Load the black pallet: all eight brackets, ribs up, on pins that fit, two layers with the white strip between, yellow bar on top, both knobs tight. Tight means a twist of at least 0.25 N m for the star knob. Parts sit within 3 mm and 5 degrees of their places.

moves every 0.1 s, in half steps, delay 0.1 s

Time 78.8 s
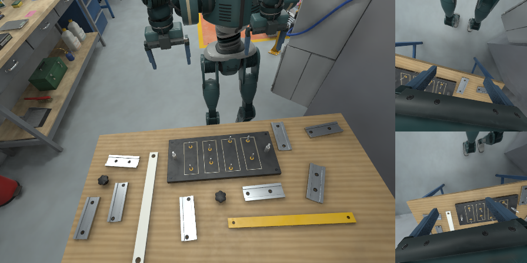C556 R470604392500600501599500510110e426540452 L554612413501600500599499510110e626567426

hold
B502499500
B506495501
B512490501
B518485502
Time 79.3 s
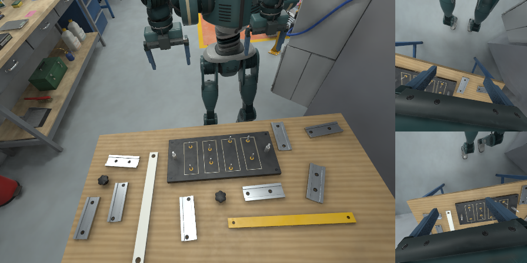C556 R469604390500600500599500510110e426540451 L553612411500600500599500510110e626567425

B524480503
B530476503
B535472503
B538469504
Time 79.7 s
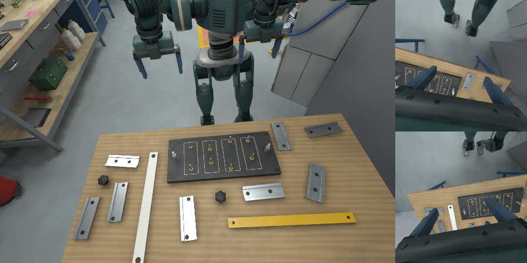C556 R461604376500600500599500511110e417540436 L545612397501600500599499511110e617567411

B541466505
B544465505
B546463505
B546462505
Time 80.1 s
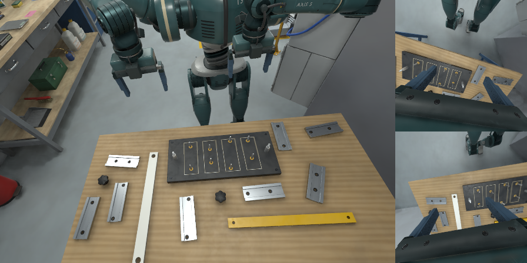C556 R451604357500600500599500512110e408540420 L535612380501600500599499513110e608567398

B546463505
B545464504
B543465504
B540467504
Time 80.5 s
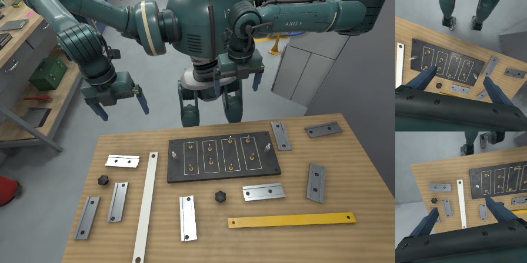C556 R439605335500600501599500514110e395540397 L522612359501600500599499514110e596567377

B537470504
B533473504
B529477503
B523481503
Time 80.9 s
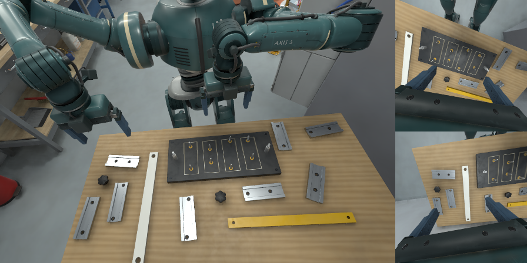C556 R430605317500600501599500515110e385540377 L513612342501600500599499515110e586567361

B518485502
B511490501
B505496500
hold
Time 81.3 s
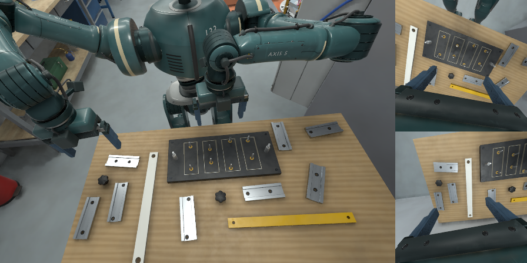C556 R426605309500600501599500515110e380540368 L509612335501600500599499516110e581567352

hold
hold
hold
hold
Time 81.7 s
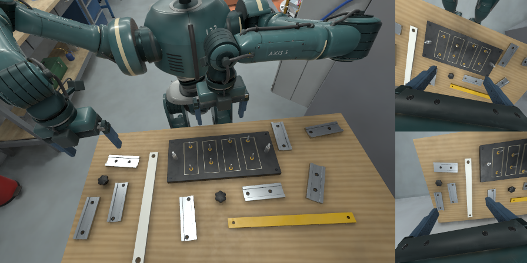C556 R426604310500600501599500515110e380540368 L509612335501600500599499515110e581567352

R498500500
R492498499498502498500
R482498496496506498500
R470498495496510496500
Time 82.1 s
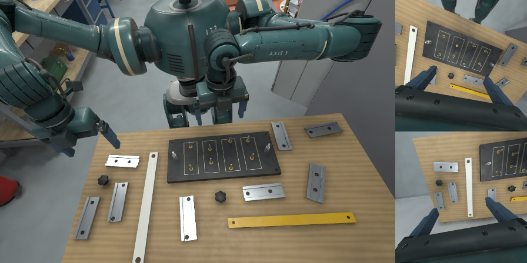C556 R425604309501600499599499514110e378541369 L509612335501600500599499516110e581567352

R460498494495512493500e475514523
R453498493493514491500e468520533
R446500494493516489500e464528536
R440506495493518487500e458538537
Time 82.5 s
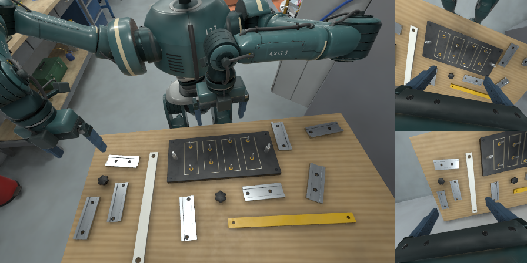C556 R417604308506600495600494505110e374544373 L509612335501600500599499516110e581567352

R438512497492520485500e455546539
R440520497492520483500e456556537
R446530496492520481500e456568533
R454540495494518479500e459580528
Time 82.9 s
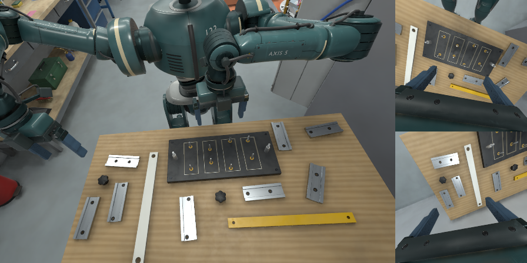C556 R404607307517598488598482491110e364554381 L509612335501600500599499516110e581567352

R467550492495514477500e466586518
R485558488497510475500e471596511
R506562485497506473500e480598496
R529566479497502475500e488598485
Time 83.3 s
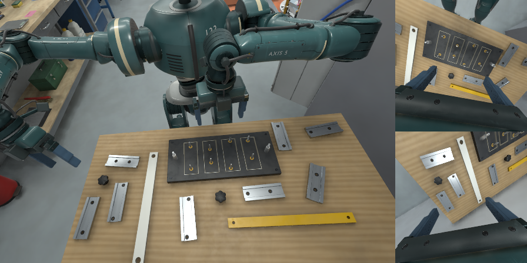C556 R399620304536592482591461483110e355578385 L509612335501600500599499516110e581567352

R551566474499496476500e498606468
R574564468499490478500e512602449
R587564464502490480500e523590440
R595560462508490485500e537582426
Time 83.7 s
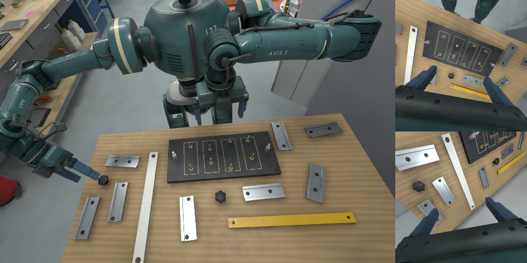C556 R411632299550585483584448487110e356595379 L509612335501600500599499516110e581567352

R597562465515490492500e548572417
R598562467516490500500e556558414
R602554471515490506500e564542413
R603546475515488512500e572528412
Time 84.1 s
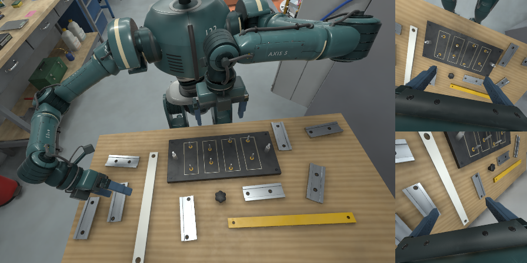C556 R432645292554584496583446488110e366610362 L509612335501600500599499516110e581567352

R601536477512486515500e576512414
R599528481508484521500e582502417
R592518484503484525500e581488425
R584510485501486526500e580478433
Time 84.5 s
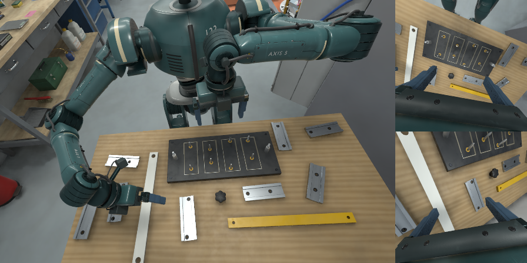C556 R456653287540591510592461495110e387613340 L509612335501600500599499516110e581567352

R574502486497488528500e577474442
R564498487493488527500e574472450
R554494486491490527500e567466459
R544490487491492525500e560462467
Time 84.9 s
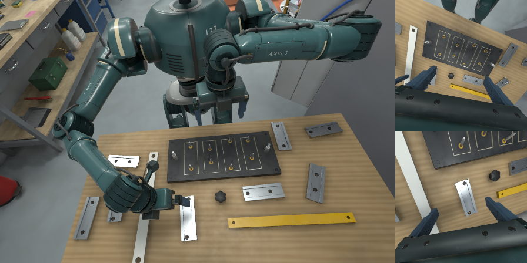C556 R470653284519598509598480504110e403607329 L509612335501600500599499516110e581567352

R536488488489494523500e553466474
R527488489490494519500e544472481
R521490490492496517500
R515490492492498513500
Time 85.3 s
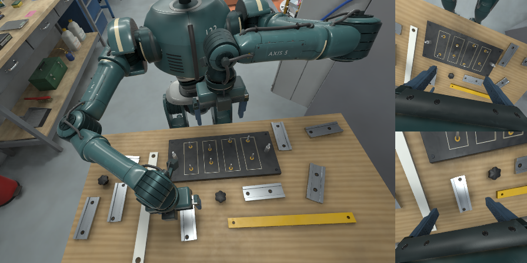C556 R476651282505600503599494509110e411601325 L509612335501600500599499516110e581567352

R511494495495498507500
R506496497498498504500
hold
R500500500
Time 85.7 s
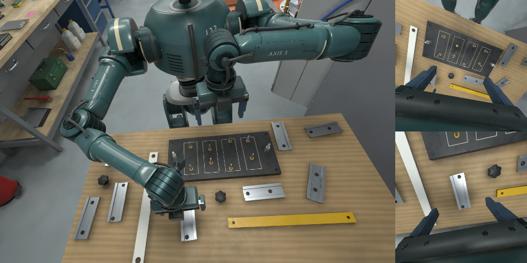C556 R478650281500600500599500510110e416599324 L509612335501600500599499515110e581567352

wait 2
R500514502500500500460 L515510496500502500460
R502530504500500500460 L534520488500506500460
R504552502500500500460 L559536478500512500460
R502564500500500500464 L580548473500516500468
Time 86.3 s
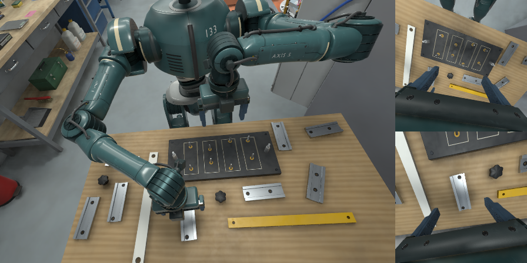C556 R478654282500600500599500510096e416602324 L514615333501600500599499512092e586571354

R502562500 L590556470500518500500
R500548500 L592556470500518500500
R500532502 L590556470500518500500
R500520500 L592556468500516500500e549532546
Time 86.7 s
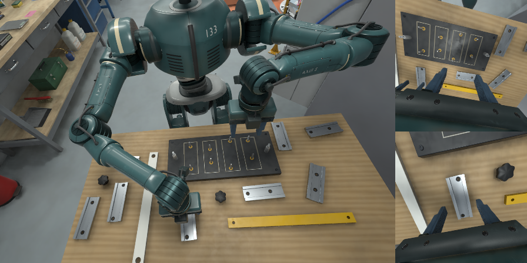C556 R478665282500600500599500510065e417606325 L530625328500600500600500501064e597578361

R500512500 L592556468498516500500e541524545
R500506500 L592556468498518498500
L592556470500518498500
L592554470500518500500
